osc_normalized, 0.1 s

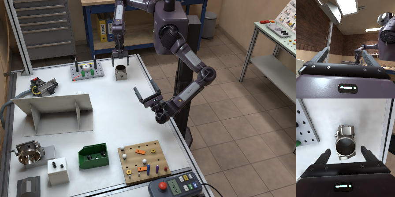R 372 -91 106, 0 1 -100, -100 -9 0, 99. L 250 445 318, 45 -69 57, -84 -55 0, 110. Base. Camera 389 1670 1282, -10 -75 -65, -99 11 3

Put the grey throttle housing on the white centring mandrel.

[-0.001, 0.000, -0.059, -0.008, -0.006, 0.014, -0.79, 0.000, 0.000, 0.000, 0.000, 0.000, 0.000, -1.00, 0.000, 0.000, 0.000]
